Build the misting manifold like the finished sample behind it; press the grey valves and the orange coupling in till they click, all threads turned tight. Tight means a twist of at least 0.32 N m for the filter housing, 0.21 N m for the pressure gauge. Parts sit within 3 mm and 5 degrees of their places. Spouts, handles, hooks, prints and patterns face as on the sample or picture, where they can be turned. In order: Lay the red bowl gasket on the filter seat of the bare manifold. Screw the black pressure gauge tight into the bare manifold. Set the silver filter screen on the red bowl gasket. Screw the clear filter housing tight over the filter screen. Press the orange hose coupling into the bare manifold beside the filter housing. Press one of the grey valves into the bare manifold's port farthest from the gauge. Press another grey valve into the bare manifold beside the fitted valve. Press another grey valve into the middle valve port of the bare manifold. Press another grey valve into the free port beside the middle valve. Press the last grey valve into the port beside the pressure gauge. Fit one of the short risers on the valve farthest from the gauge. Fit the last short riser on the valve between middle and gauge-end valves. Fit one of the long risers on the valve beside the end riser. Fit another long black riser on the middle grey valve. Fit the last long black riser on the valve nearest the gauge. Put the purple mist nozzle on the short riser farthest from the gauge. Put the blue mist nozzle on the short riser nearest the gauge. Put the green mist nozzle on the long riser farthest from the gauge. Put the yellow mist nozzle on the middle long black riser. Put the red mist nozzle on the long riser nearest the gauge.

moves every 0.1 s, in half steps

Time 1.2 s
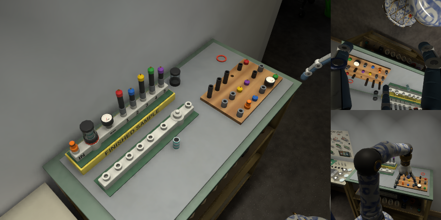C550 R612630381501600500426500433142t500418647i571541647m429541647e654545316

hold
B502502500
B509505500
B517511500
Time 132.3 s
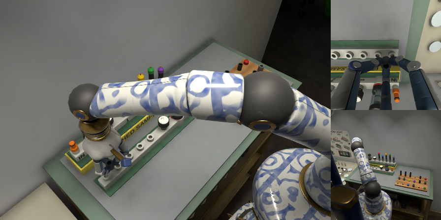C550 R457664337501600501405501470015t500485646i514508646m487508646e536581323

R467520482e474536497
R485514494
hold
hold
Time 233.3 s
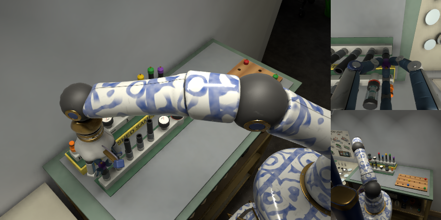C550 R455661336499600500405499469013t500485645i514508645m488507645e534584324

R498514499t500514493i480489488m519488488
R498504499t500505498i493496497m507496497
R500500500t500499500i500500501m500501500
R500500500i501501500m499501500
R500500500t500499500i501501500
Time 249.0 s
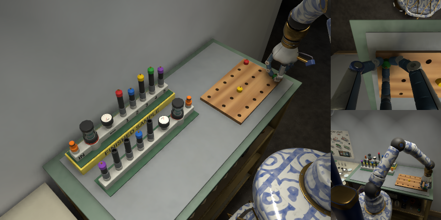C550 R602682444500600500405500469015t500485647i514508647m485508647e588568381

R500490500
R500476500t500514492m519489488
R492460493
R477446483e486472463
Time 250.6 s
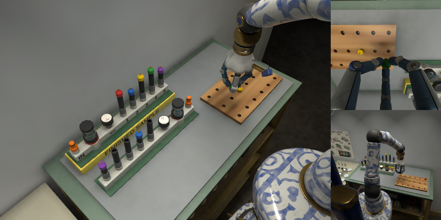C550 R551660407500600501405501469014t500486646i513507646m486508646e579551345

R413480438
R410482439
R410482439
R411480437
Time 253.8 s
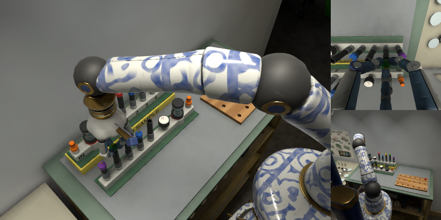C550 R463651344500600500405500469014t500486646i513507646m486508646e541575326

R500524500
R500534500500500500500
R500536500t500519489i476486484m524486484
R500536500
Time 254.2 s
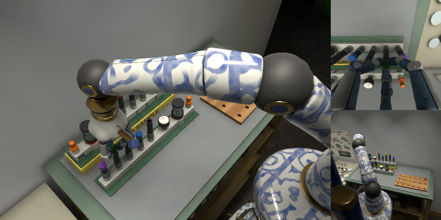C550 R463653344499600500405499469014t500487645i513507645m486508645e541575326

hold
hold
hold
R500514500t500514493i481489489m519489489
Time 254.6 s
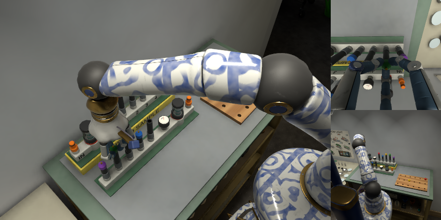C550 R463654344499600500405499469014t500487645i513507645m486508645e541575326

R500502500t500505498i493496497m507496497
R500498500t500499500i499500500m500499500
R500498500i501501500m499500500
Rt500499499m499501499
Rt500499499i501501499m499501499
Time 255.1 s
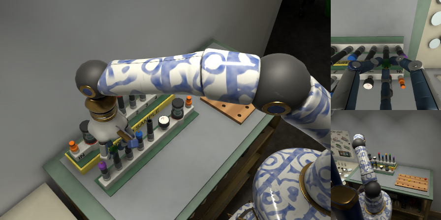C550 R463653344500600500405500469019t500484645i515508646m484509645e541575326

Rt500494500i504502500m496502500
Rt500493501i506503500m495503501
Rt500494501i505503501
Rm498501501
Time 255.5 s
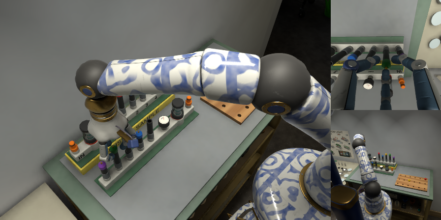C550 R463653344500600500405500469030t500477646i520511646m479512646e541575326

R500496500m499501501
R500478500
R505458503t500499500
R530452521
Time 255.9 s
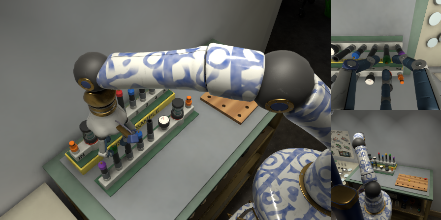C550 R464647344500600500405500469032t500476646i521512646m479512647e542574326

R554460543
R574484561
R581506568
R585518570
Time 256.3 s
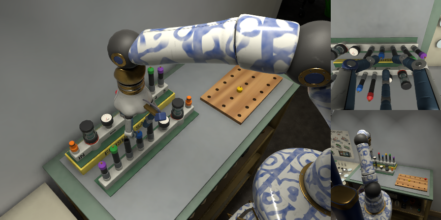C550 R480645358499600500405499469033t500476646i521512646m479512647e553563330

R586522568e544470515
R586524568e541476513
R586524568
R585522570
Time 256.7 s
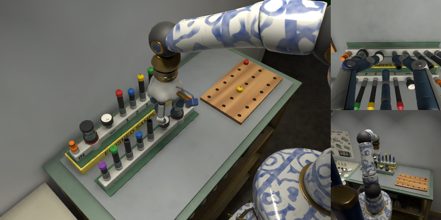C550 R496650371499600500405499469033t500476646i521512646m479512647e562557334

R585522570
R585522570
R586522568
R586524568
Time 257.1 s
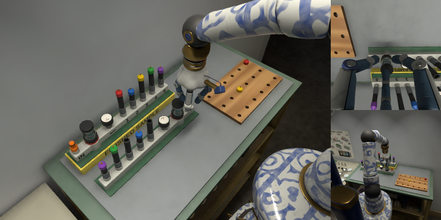C550 R517656388499600500405499469033t500476646i521512646m479512647e569554339

R583522569
R583522569
R587522571e509502525
R588524569
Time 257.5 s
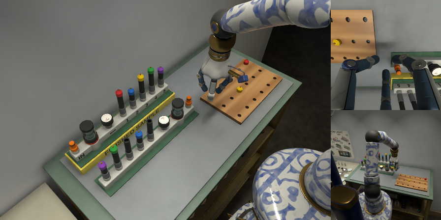C550 R535661403499600499405499469033t500476646i521512646m479512647e573554345

R584524567
R585522570
R586524568
R584532567
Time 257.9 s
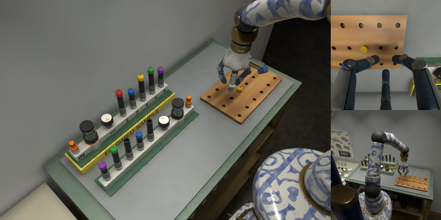C550 R552665416499600499405499469033t500476646i521512646m479512647e575556354

R577540563503500499500
R555552544
R531560526
R514554512
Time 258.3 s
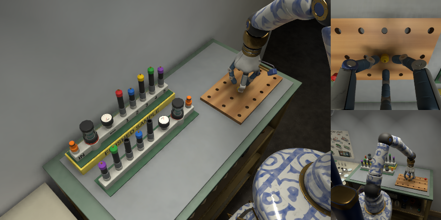C550 R564676426499600500405499469033t500476646i521512646m479512647e575561365

R503538504501500498500
R501520498
hold
hold
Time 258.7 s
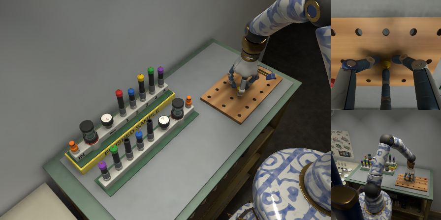C550 R565682427500600500405500469033t500476646i521512646m479512647e574563368

hold
Rt500504501i496498501m505497500
hold
Rt500504500i496498500m505497500
Rt500506500i495497500m505497500
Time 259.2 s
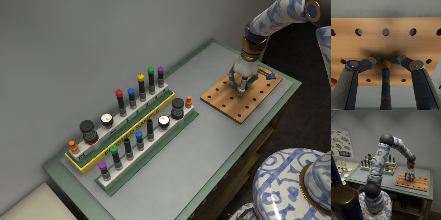C550 R565682426500600500405500469024t500479647i518510647m483510647e574563368

Rt500506500i495497500m505497500
Rt500505500i495497500m505497500
Rt500501499i498499499m502499499
Rt500507497i491495495m509495495
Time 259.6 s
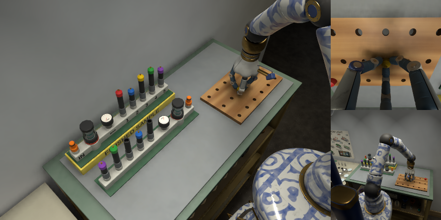C550 R565682426500600500405500469018t500483647i515508648m486508648e574563368

Rt500513493i483491489m516490489
Rt500517491i479488486m521488486
R500490500i480488487
R500476500m520489488
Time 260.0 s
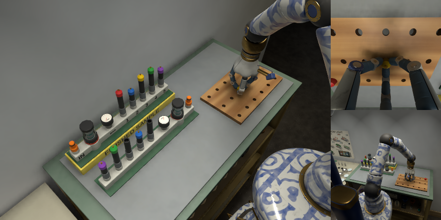C550 R565681426500600500405500469015t500485646i513508646m487507646e574563367

R496456495e503482474
R487438491
R466432474
R444438457
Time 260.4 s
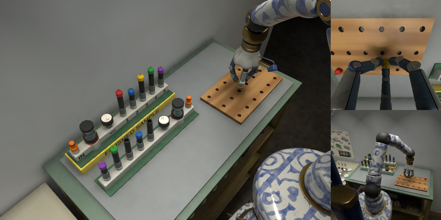C550 R561669424500600500405500469015t500485646i513508646m487508646e576558360

R426450443
R418466437
R416474433
R416476433
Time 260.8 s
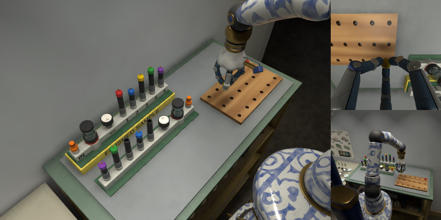C550 R544661410500600501405501469014t500485646i513508646m487508646e575554349

R415478435
R413478434
R415478435e481502469
R414476432e478504470
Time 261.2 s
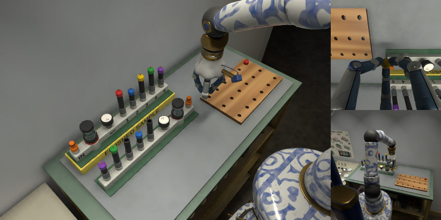C550 R526656396501600501405501469014t500485646i513508646m487508646e572553342

R414478432e477504476
R415478435e475506479
R417478436e472510480
R415476435499500502500e470514479
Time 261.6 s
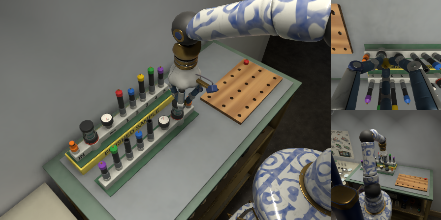C550 R509651383501600501405501469014t500485646i513508646m487508646e567555337

R415476435e468518480
R415478435e462520481
R416478433e460522482
R416478433e457528483
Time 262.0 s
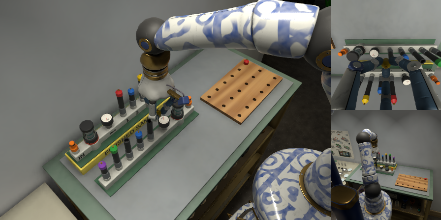C550 R489646367501600501405501469014t500485646i513508646m487508646e558559333

R416484433e452534483
R420496438e450540484
R436512451e457536487
R463528473i481488488e472526493
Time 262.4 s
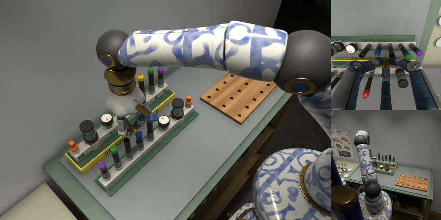C550 R472645354501600501405501470014t500485646i513508646m487508646e548568329

R485526490e488512498
R496512495e496504500
R500502500499500502500e500498500
R501500503
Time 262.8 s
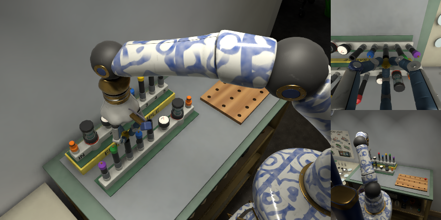C550 R470648352500600500405500469014t500485646i513508646m487508646e546569329

hold
R500504500t500519489i477485484m524486483
R500508500t500520488i476485483m525485482
R502512501
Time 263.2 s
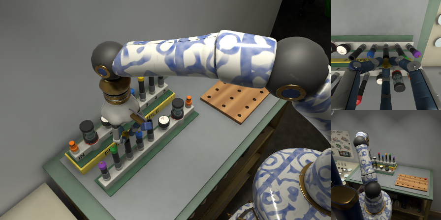C550 R470649352500600500405500469014t500485646i513508646m487507646e546569329

R502512501i476484483
R500512500
R500514500
R500520500
